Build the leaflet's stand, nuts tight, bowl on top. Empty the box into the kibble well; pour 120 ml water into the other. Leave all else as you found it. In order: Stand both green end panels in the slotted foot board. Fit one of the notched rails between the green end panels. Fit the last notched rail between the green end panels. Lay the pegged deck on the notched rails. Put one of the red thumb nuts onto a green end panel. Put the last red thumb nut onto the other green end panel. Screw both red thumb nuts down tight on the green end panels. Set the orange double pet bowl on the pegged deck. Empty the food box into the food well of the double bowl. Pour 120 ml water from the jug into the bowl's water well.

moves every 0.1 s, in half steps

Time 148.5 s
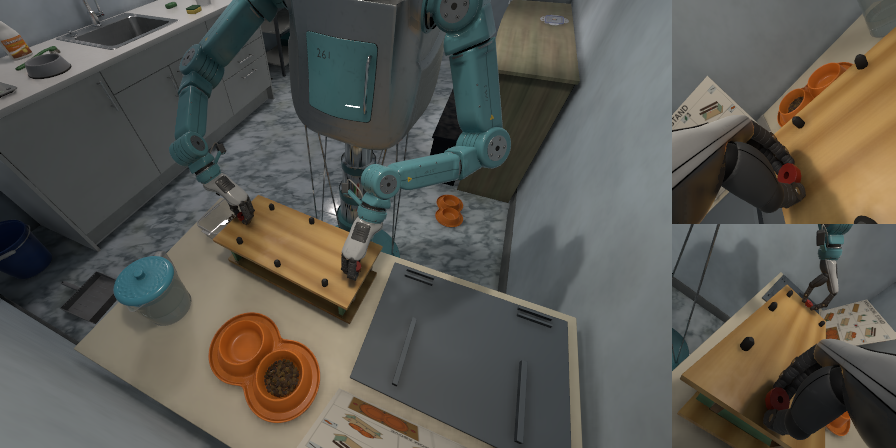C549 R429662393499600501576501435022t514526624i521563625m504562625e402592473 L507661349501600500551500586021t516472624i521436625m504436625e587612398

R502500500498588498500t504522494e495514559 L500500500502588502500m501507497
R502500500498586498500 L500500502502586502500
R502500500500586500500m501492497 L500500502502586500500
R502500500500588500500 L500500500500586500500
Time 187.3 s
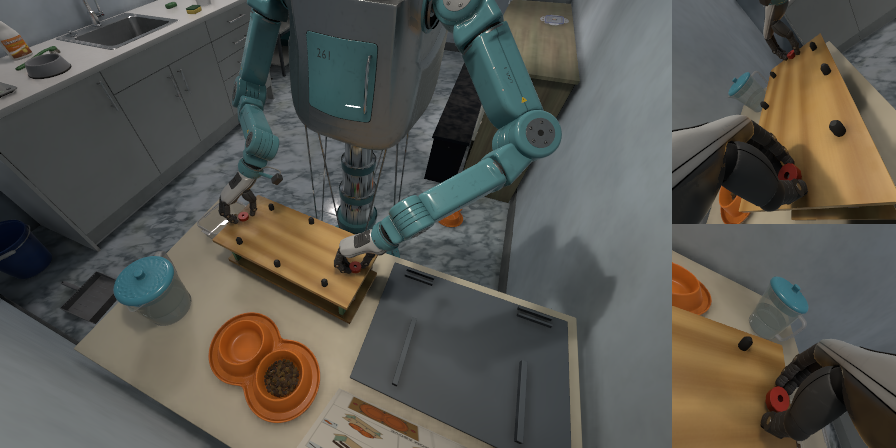C549 R429662393500600500411500454035t515522625i521572625m504572626e430615476 L507662349500600500600500497019t520471625i520436625m504438625e592593377

L498500500
hold
L498500500500502500500t494486496i500509497m501503498
L498500500500498500500t500500499i500501500m500501500
L498500500500496500500t500501500i500499500m500499500
L500500500500494500500t499501500i500498500m500498500
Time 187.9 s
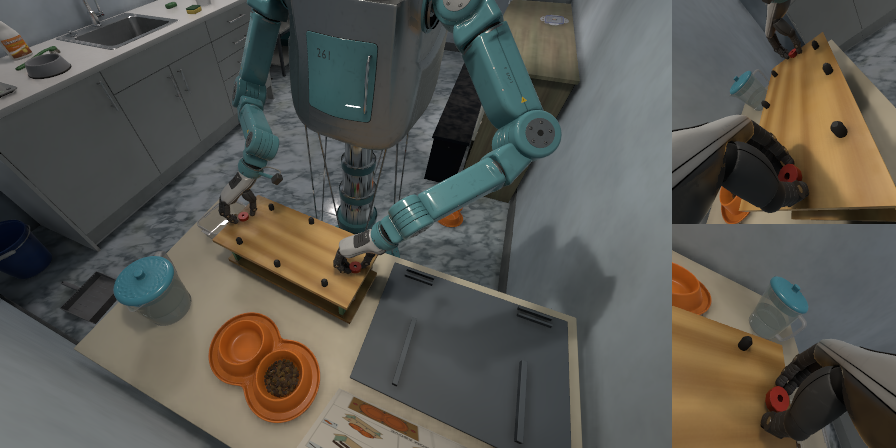C549 R429662393500600500411500454035t515522625i521572625m504572626e430615476 L507662349500600500600500499023t520474625i520436625m503437625e592593377

L500500500500494500500t499501500i500497500m500497500
Lt499501500i500497500m500497500
Lt497505500i500495500m500494500
Lt496504499m500494500
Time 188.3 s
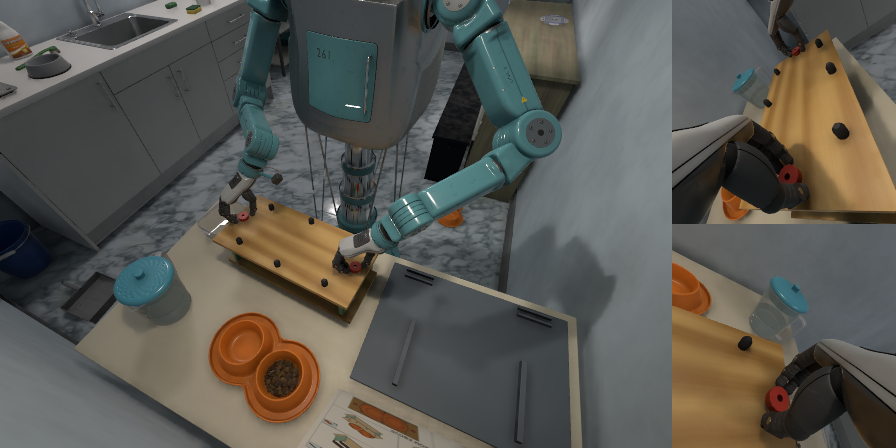C549 R429662393500600500411500454035t515522625i521572625m504572626e430615476 L507662349500600500600500502029t519476625i521432625m503433625e592593378

Lt496503499
Lt498500500
Rt500498500i500502500m500502500 Lt499502500i501497500m501497500
R500498500t500492500i500508500m500508500 Lt499507500i501491500m501492500
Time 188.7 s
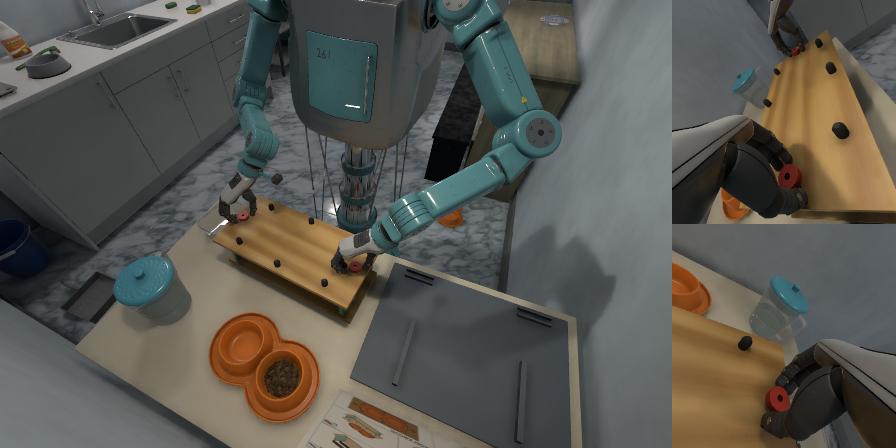C549 R429662393500600500411500454035t515522625i521572625m504572626e430615476 L507662349500600500600500501036t516479624i521429625m504428625e592593378

R500492500t500492500i500508500m500508500 L500494500t499508500m500492500
R500466500 L500466500i500494500m500494500
R500440498502496502500 L502438498500496500500
R498430496502484504500i500501500e471482491 L507428489498480502500
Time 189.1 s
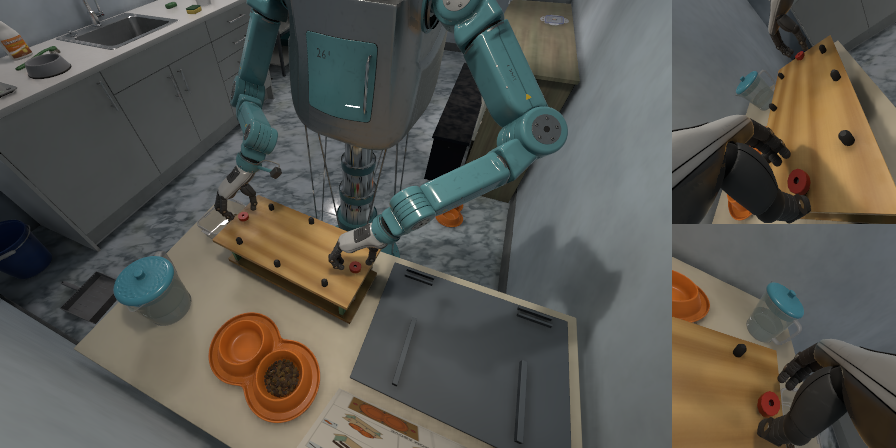C549 R429655393500600500412500453051t515514625i521580625m504580626e429614475 L507655349500600500600500503051t515487624i521420625m504420625e594591377

R497434492503470506500 L512434477497460506500
R495454490503458508500 L517456468495446509500
R497476488505450508500 L521478464495438509500
R497488488505448508500 L521488462493434509500
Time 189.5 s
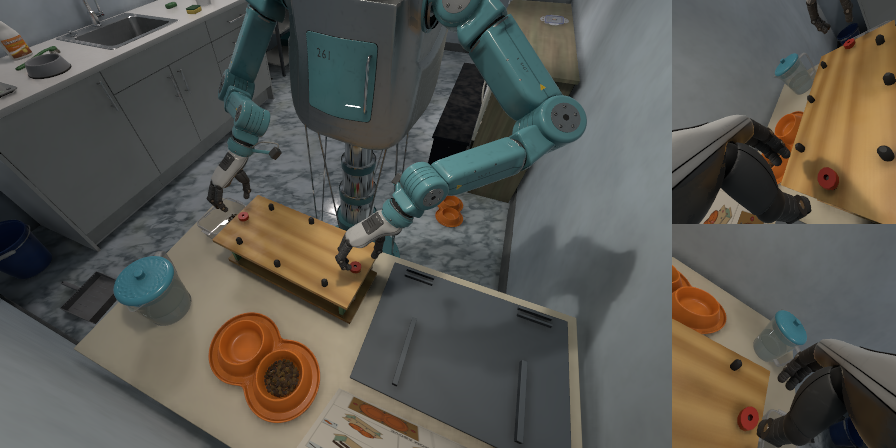C549 R428645391494600502429497430051t515514625i521580625m504580626e420609475 L510645343495600495592506538052t515487624i521420625m504420625e601588379

R495490488503450508500 L519488462493432509500
R495488488503450508500 L519488462493432511500
R497488488503448510500 L521488462493432511500
R497488488503448510500 L521490462493432509500
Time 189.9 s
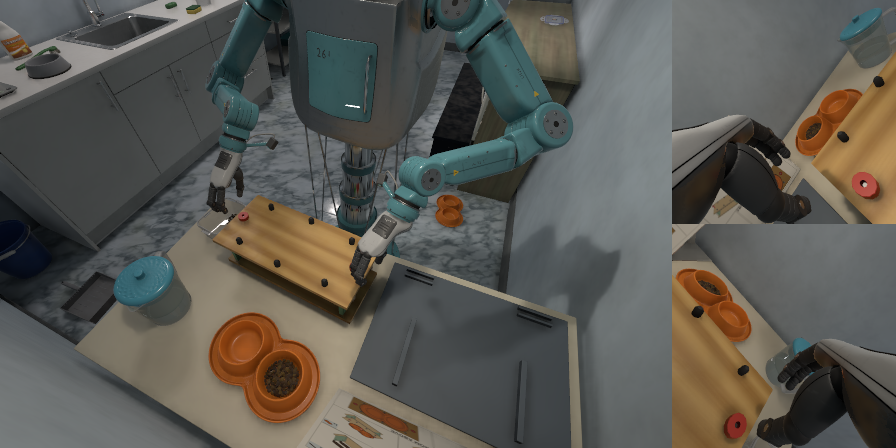C549 R427642389487599501461495408051t515514625i521580625m504580626e413604478 L515642334492599487562515577052t515487624i521420625m504420625e601595386

R497488488503450510500e460466506 L519490462491432509500
R495490488503452514500 L519490462487434511500
R495492488504454520500 L521492462479438514500
R499496488500458526500 L521494462471442517500e455546538
